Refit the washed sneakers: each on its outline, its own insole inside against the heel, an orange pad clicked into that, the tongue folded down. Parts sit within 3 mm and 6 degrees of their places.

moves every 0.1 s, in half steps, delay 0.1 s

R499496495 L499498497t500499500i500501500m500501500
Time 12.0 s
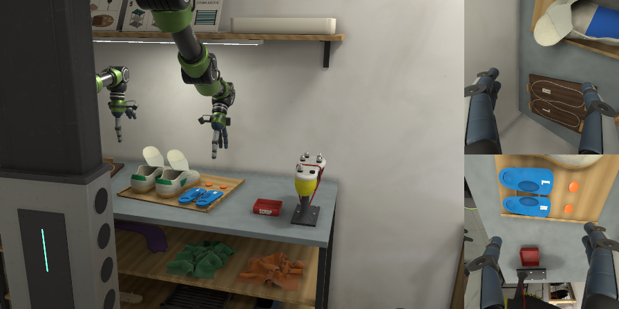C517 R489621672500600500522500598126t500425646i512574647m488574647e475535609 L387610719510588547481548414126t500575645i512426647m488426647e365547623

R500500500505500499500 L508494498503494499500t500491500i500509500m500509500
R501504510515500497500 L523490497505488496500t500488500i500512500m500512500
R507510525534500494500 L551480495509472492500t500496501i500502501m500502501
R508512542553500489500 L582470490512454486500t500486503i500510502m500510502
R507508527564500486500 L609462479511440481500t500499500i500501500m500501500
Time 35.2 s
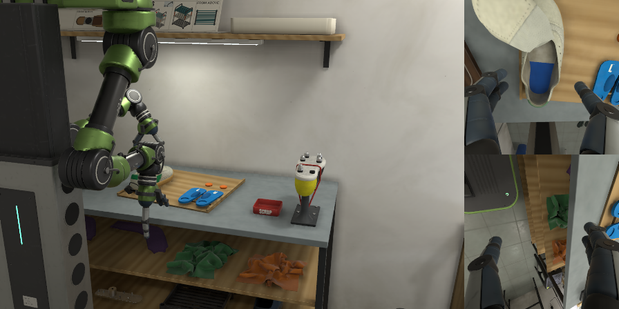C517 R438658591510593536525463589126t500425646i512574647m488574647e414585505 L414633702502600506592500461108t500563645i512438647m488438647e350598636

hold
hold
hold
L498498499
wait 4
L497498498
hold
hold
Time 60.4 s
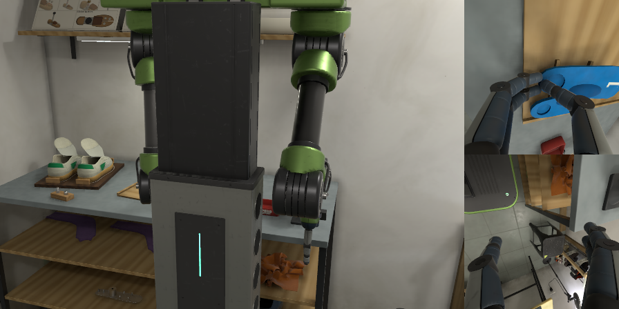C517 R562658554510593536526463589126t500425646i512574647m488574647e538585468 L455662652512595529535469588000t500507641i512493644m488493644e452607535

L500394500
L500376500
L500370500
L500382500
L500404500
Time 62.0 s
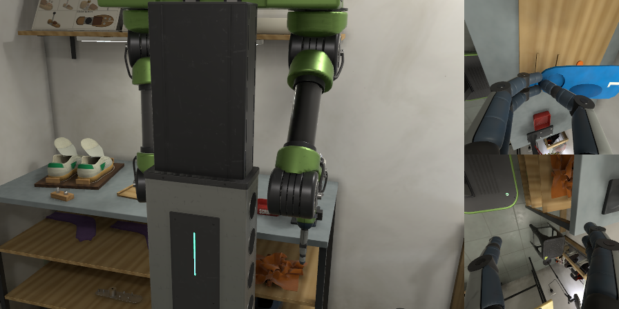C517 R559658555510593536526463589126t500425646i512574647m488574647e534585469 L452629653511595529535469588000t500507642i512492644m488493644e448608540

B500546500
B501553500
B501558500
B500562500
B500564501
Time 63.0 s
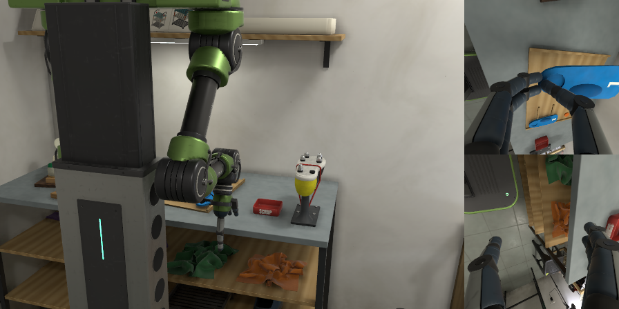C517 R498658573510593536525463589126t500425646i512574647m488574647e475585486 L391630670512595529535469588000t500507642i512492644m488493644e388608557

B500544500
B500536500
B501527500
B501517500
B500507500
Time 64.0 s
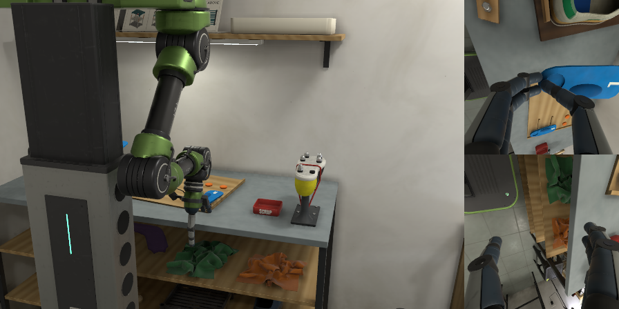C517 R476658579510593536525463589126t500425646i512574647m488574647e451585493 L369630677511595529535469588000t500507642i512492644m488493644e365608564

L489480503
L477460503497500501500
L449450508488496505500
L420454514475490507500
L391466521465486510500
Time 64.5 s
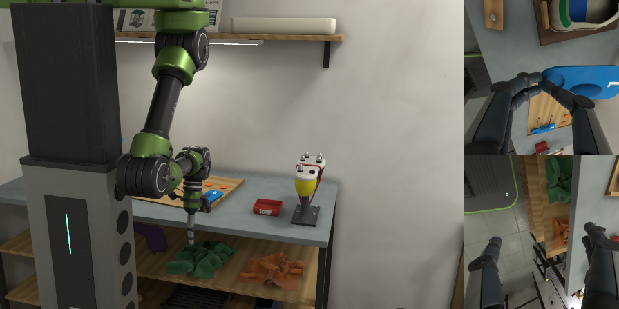C517 R476658579510593536525463589126t500425646i512574647m488574647e451585493 L363624678510596526534472590000t500507642i512492644m488493644e365609568

L372476526460484509500
L362482527459484511500
L358486527459484511500
L359486525458484513500
L359486525458486513500
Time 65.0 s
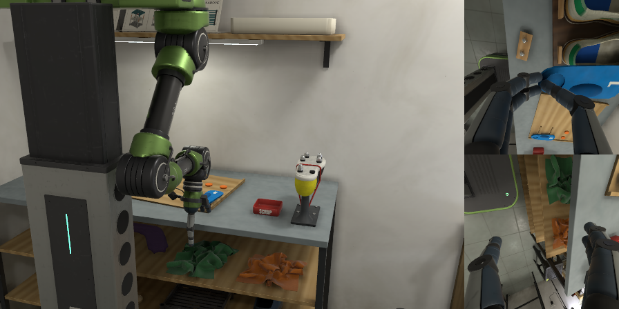C517 R475658579510593536525463589126t500425646i512574647m488574647e451585493 L340621682503600502526497596000t500507642i512492644m488493644e359610594

L359486525458486513500
L362486524461486512500
L377486522466486511500
L400488517472488509500
L437492510
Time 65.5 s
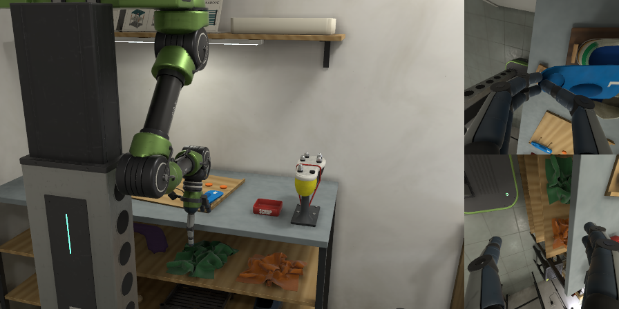C517 R475658579510593536525463589126t500425646i512574647m488574647e451585493 L310618687497596472515528595000t500507642i512492644m488493644e346603618

L468494503491498504500
hold
L499496497499500502500
hold
hold
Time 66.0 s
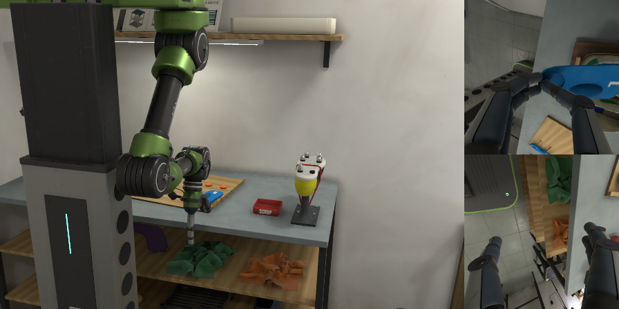C517 R475658579510593536525463589126t500425646i512574647m488574647e451585493 L304618688495594466512534593000t500507642i512492644m488493644e341599624

L505510519496500502500
L508522539492500502500
L511536564489500503500
L514544580489502503500
L516548585
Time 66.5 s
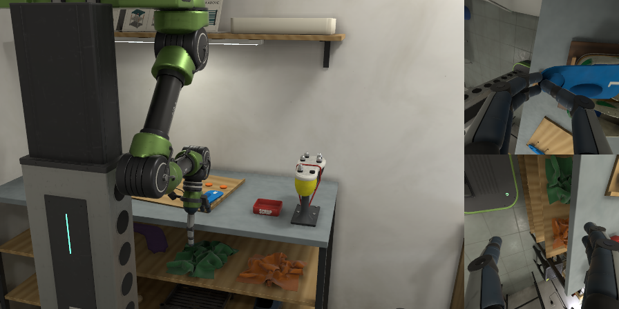C517 R475658579510593536525463589126t500425646i512574647m488574647e451585493 L305622695494592462511539591000t500507642i512492644m488493644e341597628

L516548585
L512548583
L513548581
L513548581504500500500
L512548579506500501500
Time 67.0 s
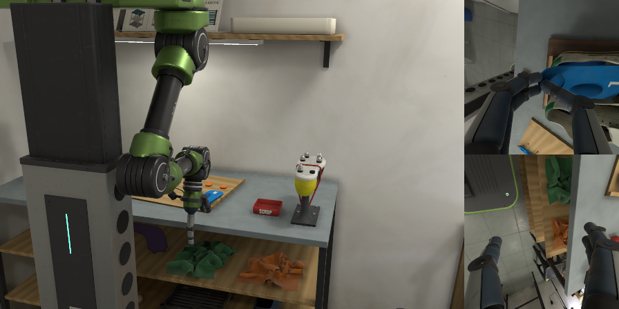C517 R475658580510593536525463589126t500425646i512574647m488574647e451585493 L307631711493591459512542590000t500507642i512492644m488493644e341590639

L509550572512500500500
L509552561517500498500
L506556545527500497500
L506560529534500497500
L503564511541500496500
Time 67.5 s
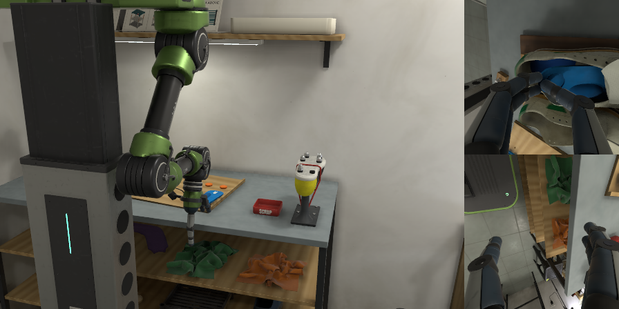C517 R475658580510593536525463589126t500425646i512574647m488574647e451585493 L309642725494594466512535593000t500507642i512492644m488493644e340584647

L503564499544500495500
L501560494545500494500
L500554493542500494500
L500548493537500496500
L500540493530498496500
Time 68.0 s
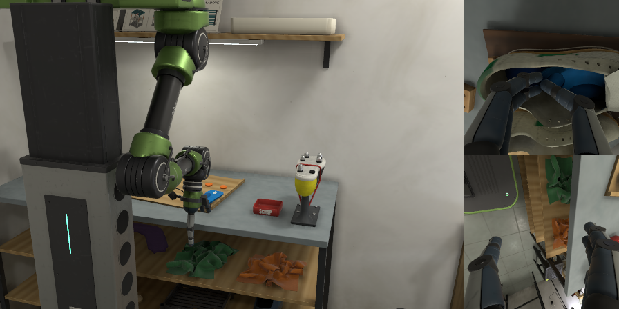C517 R475658579510593536525463589126t500425646i512574647m488574647e451585493 L309655727498600493513507599000t500507642i512492644m488493644e342594634

L499528495520498498500t500490495i500508496m500507497
Lt500501501i500499500m500498501
Lt500510504i500492502m500491503
Lt500511504i500491502m500490503
hold
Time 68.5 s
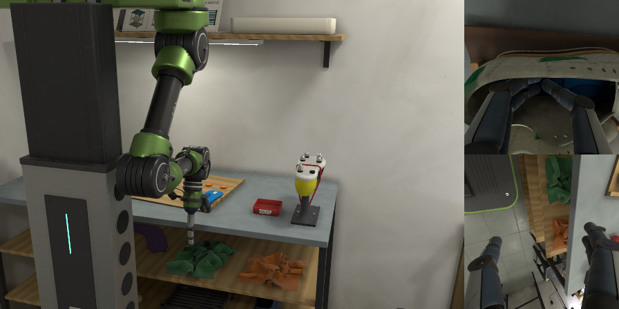C517 R475658579510593536525463589126t500425646i512574647m488574647e451585493 L309661727499600507512493599005t500511644i512489645m488489645e343598628

Li500496501
Lt500501500m500499500
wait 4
L502496497
hold
hold
hold
L502482501507498500500
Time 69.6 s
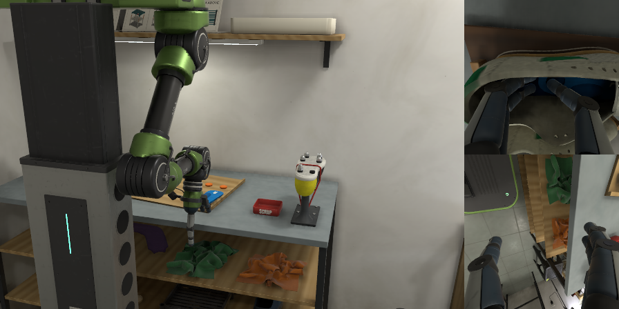C517 R475658579510593536525463589126t500425646i512574647m488574647e451585493 L309660727499600507512493599017t500517645i512484646m488484647e343598627

L501464505511496497500
L503440511498494499500
L504424514481496501500
L502420508471498502500
L502428497471500502500t500504500i500496500m500496500
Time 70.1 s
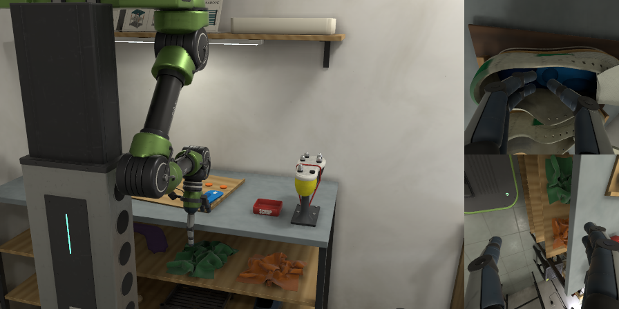C517 R475658579510593536525463589126t500425646i512574647m488574647e451585493 L310653728500600507510493599017t500517645i512484646m488484647e343598628

L500444484476500502500
L499456474478500501500t500504500i500496500m500496500
L498468467483500502500t500510500i500489500m500489500
L498476464486500501500t500504500i500496500m500496500
L497484461488500500500t500511500i500489500m500489500
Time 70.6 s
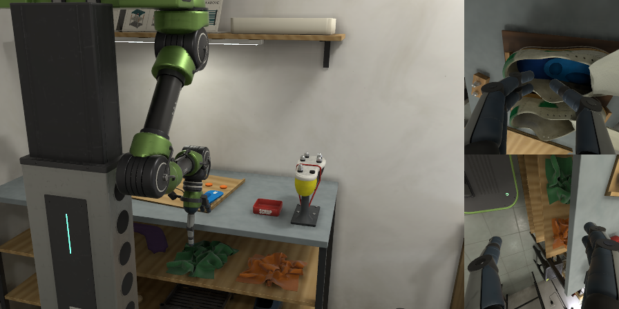C517 R475658580510593536525463589126t500425646i512574647m488574647e451585493 L309642726498599490510510599027t500523645i512478647m488479647e342594635

L497488461t500503500i500497500m500497500
L497490461493500500500t500511500i500489500m500489500
L498492464495500501500t500516500i500484500m500484500
L499494474t500524500i500476500m500476500
Lt500527500i500473500m500473500
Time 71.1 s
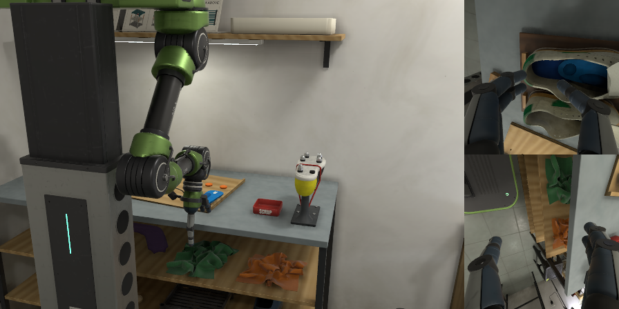C517 R475658579510593536525463589126t500425646i512574647m488574647e451585493 L308640718498599484510516598054t500536646i512465647m488465647e342595632

L501496494t500523500i500477500m500476500
Li500485499
Lm500492499
hold
hold
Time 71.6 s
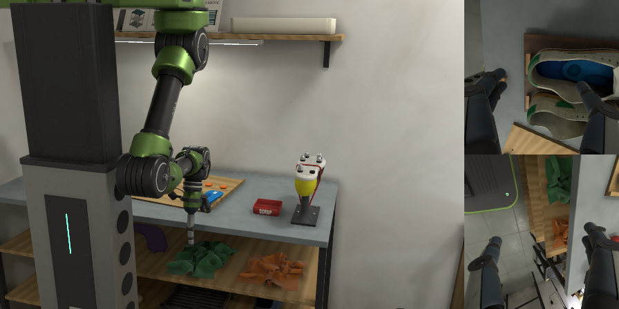C517 R475658579510593536525463589126t500425646i512574647m488574647e451585493 L308640716498599483510517598115t500567646i512435647m488434647e342596631

L501516498498500499500i500499500
L500536500496500500500
L499558502493500500500
L501570503491500499500
L499566502
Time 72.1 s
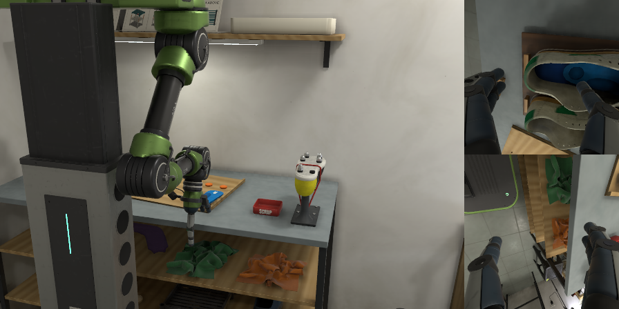C517 R475658579510593536525463589126t500425646i512574647m488574647e451585493 L308644717498598481510519598116t500567646i512434646m488434647e342596632

L499554497496500500500
L500542493
L499534490
L499522481
L500510472
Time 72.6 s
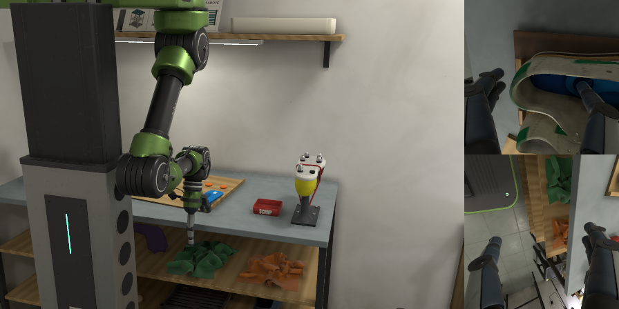C517 R475658579510593536525463589126t500425646i512574647m488574647e451585493 L308656716498597477510523597116t500567646i512434646m488434647e342595633

L500502456
L499500442
L498500435
L498498435
L499498446
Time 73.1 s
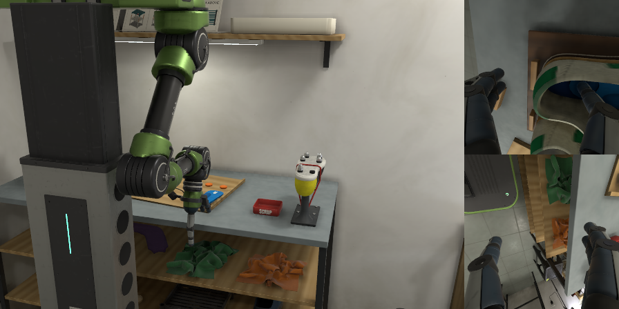C517 R475658579510593536525463589126t500425646i512574647m488574647e451585493 L308657708498597478510522597117t500567646i512434646m488434647e344599625

L499498458
hold
hold
hold
hold
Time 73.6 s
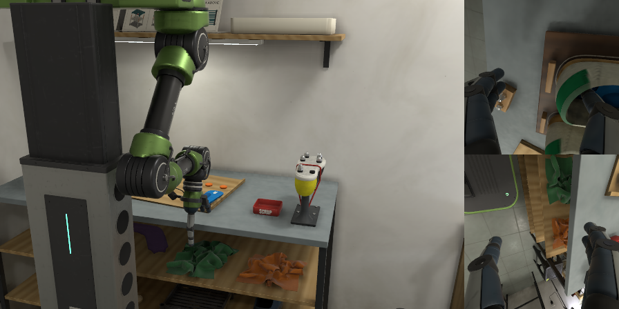C517 R475658579510593536525463589126t500425646i512574647m488574647e451585493 L307657701498597478510522597117t500567646i512434646m488434647e345602619

L500488500
L501474503
L502458508
L503442511t500496500i500504500m500504500
L503420515t500496501i500504501m500503501
L502400517t500488502i500510502m500509502
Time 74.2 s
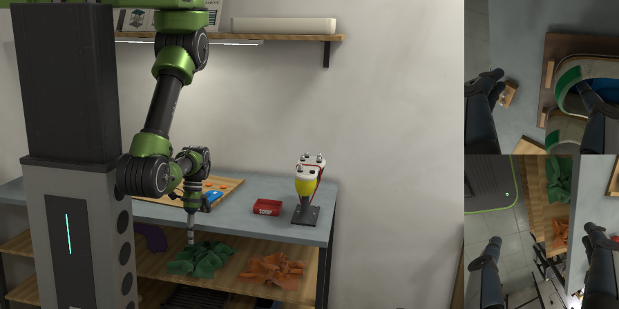C517 R475658579510593536525463589126t500425646i512574647m488574647e451585493 L307652702498597477510523597115t500566646i512435646m488434647e345602620

L502386513t500495500i500506500m500506500
L503384506t500491499i500510499m500510499
L502396504t500493498i500509499m500508499
L503418499t500491499i500510499m500510499
L501448498t500489500i500512500m500511500
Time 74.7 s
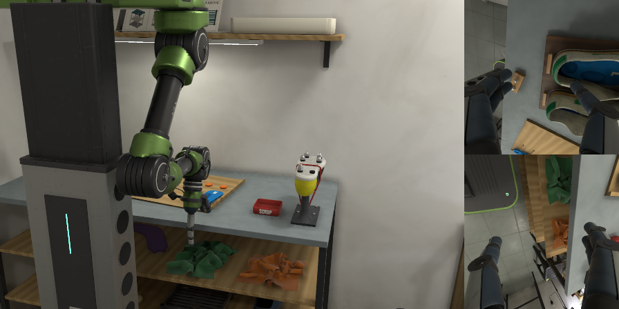C517 R475658579510593536525463589126t500425646i512574647m488574647e451585493 L307631704498597478510522597091t500554646i512447647m488446647e343599626

Lt500488500i500512500m500512500
Lt500488500i500512500m500512500
Lt500488500i500512500m500512500
L501496498t500488500i500512500m500512500
Lt500488500i500512500m500512500
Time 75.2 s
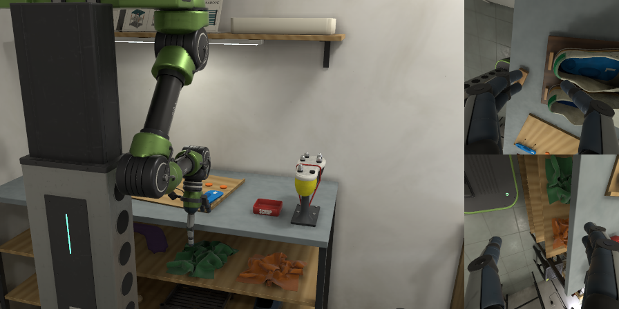C517 R475658579510593536525463589126t500425646i512574647m488574647e451585493 L307625704498597477510523597059t500538646i512463646m488462647e342598628

Lt500488500i500512500m500512500
Lt500488500i500512500m500512500
Lt500495498i500504499m500504499
Lt500485495i500511497m500512497
Lt500499500i500501500m500502500
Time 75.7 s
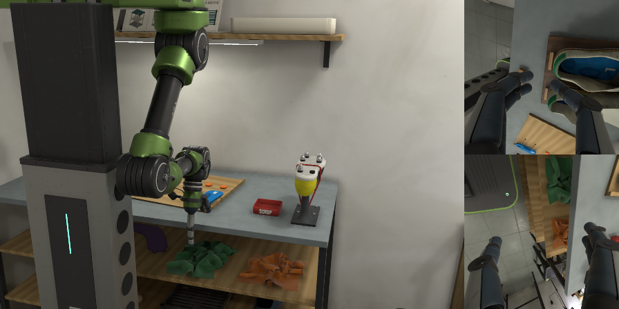C517 R475658579510593536525463589126t500425646i512574647m488574647e451585493 L307625704498597477510523597026t500521645i512479646m488478647e342598628

Lt500490497i500508498m500508498
Lt500505503i500497502m500498502
L501500498t500498500i500502500m500502500
L501504498t500491497i500508498m500508498
L503506499t500491496i500507497m500508497
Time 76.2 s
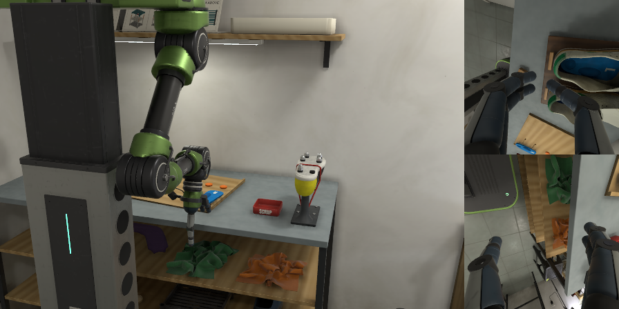C517 R475658579510593536525463589126t500425646i512574647m488574647e451585493 L307625704498597477510523597017t500516644i512483646m488483646e342598628

L503508499502498501500t500502500i500498500m500498500
L503510499t500514503i500488502m500489502
L501510498t500526504i500477503m500477503
L502510497502500501500t500512503i500490502m500490502
L502510497t500513501i500487501m500487501
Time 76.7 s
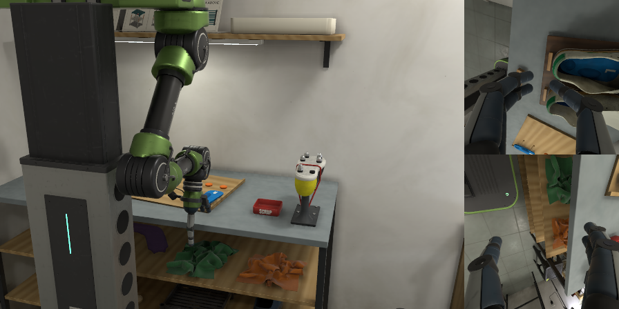C517 R475658579510593536525463589126t500425646i512574647m488574647e451585493 L308627705498598478509522597034t500526645i512475646m488475647e342598627

L503516499503500499500t500504500i500496500m500496500
L503522499t500512500i500488500m500488500
L501540498t500505500i500495500m500495500
L502564497500500500500t500512500i500488500m500488500
L500588496497500501500t500517500i500483500m500483500
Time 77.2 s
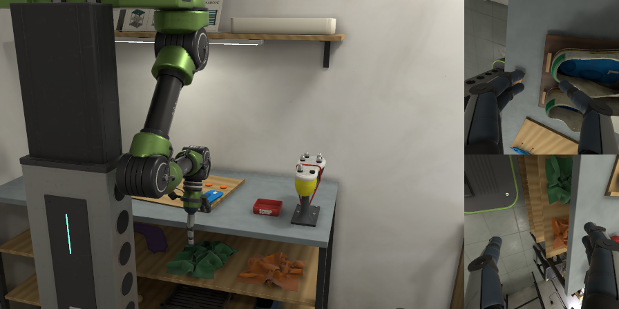C517 R475658579510593536525463589126t500425646i512574647m488574647e451585493 L308631705498598479509521597056t500537646i512464647m488464647e343599625

L501604491493500500500t500524500i500476500m500476500
L500602488492500502500t500523500i500477500m500476500
L498584487i500484499m500484499
L499564490496500502500
L499548490
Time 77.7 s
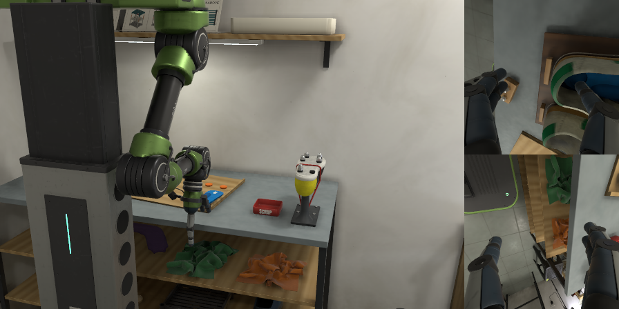C517 R475658579510593536525463589126t500425646i512574647m488574647e451585493 L307651703498597474509526596113t500565646i512436647m488436647e344600623

L501534487
L501518482
L501508482
L501500487
L501500491
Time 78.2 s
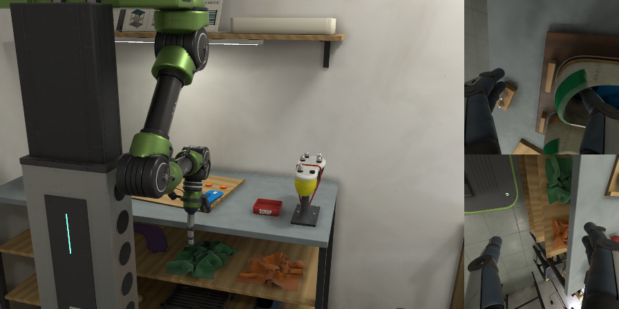C517 R475658579510593536525463589126t500425646i512574647m488574647e451585493 L307657701497597474509526596116t500567646i512435646m488434647e345601621

hold
L501494498
L501482503t500499500
L501468505
L501452510
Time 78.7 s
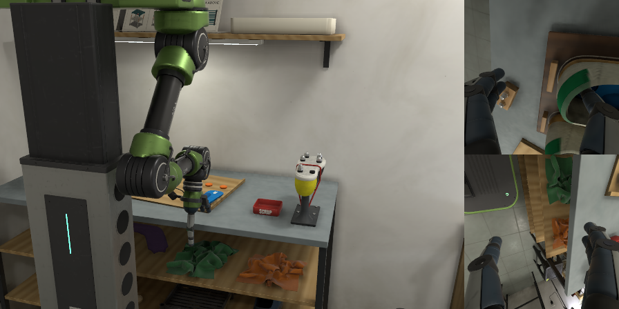C517 R475658579510593536525463589126t500425646i512574647m488574647e451585493 L307656700497597474509526596116t500567646i512435646m488434647e345602620

L502434513t500498501i500502501m500502501
L502410517t500490502i500509502m500508502
L503394515t500493500i500508500m500507500
L503384511t500491499i500510499m500510499
L501390505t500492499i500509499m500508499
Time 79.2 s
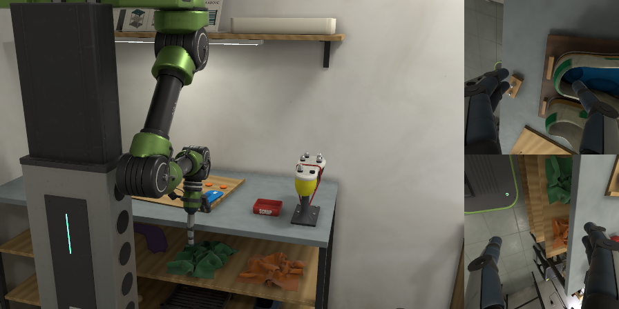C517 R475658579510593536525463589126t500425646i512574647m488574647e451585493 L307640704497597474509526596101t500559647i512442647m488441648e344600624

L502406501t500490499i500510499m500510499
L501432498t500489500i500512500m500511500
Lt500489500i500512500m500512500
Lt500488500i500512500m500512500
L501492498t500488500i500512500m500512500
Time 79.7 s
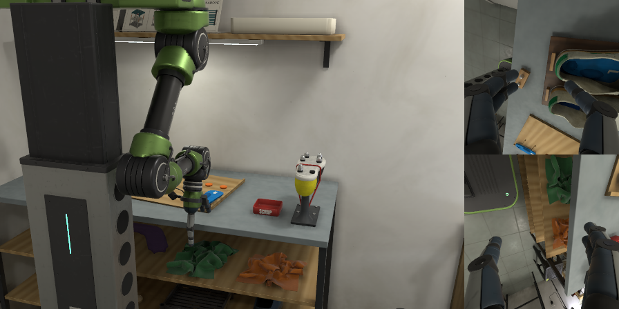C517 R475658579510593536525463589126t500425646i512574647m488574647e451585493 L308625704497597474509526596071t500545646i512458646m488456647e342597628

Lt500488500i500512500m500512500
Lt500488500i500512500m500512500
Lt500488500i500512500m500512500
Lt500487500i500512500m500512500
Lt500494500i500504500m500505500
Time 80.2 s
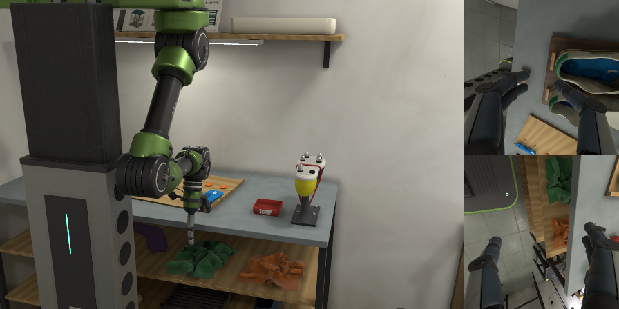C517 R475658579510593536525463589126t500425646i512574647m488574647e451585493 L307625704497596474509526596040t500529646i512473647m488471647e342597629

Lt500489497i500508498m500508498
Lt500497500i500503500m500503500
Lt500493498i500505499m500505499
Lt500502501i500499501m500499501
Lt500496499i500502499m500503499 B500497500
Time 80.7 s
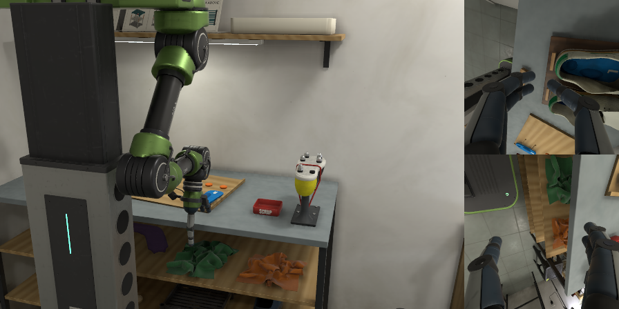C517 R475658579510593536525463589126t500425646i512574647m488574647e451585493 L307625704497596474509526596018t500517645i512482646m488481646e342597629

Lt500489496i500509497m500509497 B499492500
Lt500501500i500500501m500501500 B498485500
Lt500505501m500499501 B497478500
Lt500508503i500496502 B497471500
B496464500
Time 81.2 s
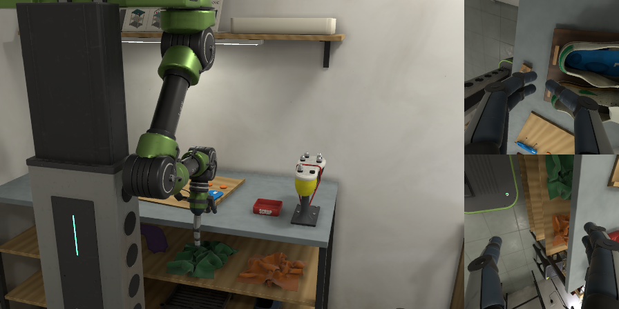C517 R482658577510593536525463589126t500425646i512574647m488574647e456585491 L314625701497596474509526596016t500516644i512483646m488483646e348597626

B495458500
B494453500
B494448500
B493443500
B492439500
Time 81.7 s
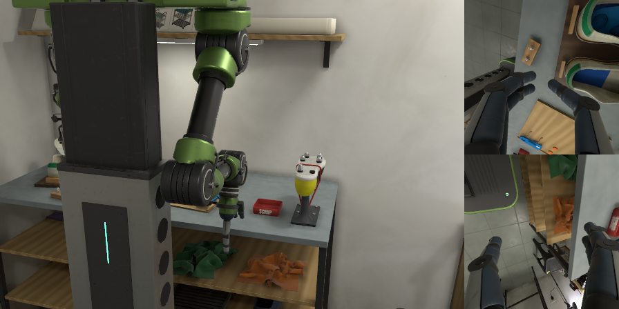C517 R503658568510593536525463589126t500425646i512574647m488574647e479585482 L335625693497596474509526596019t500519646i512483647m488483646e370597617

B492436500
B492433500
B492431500
B492430500
B492430500
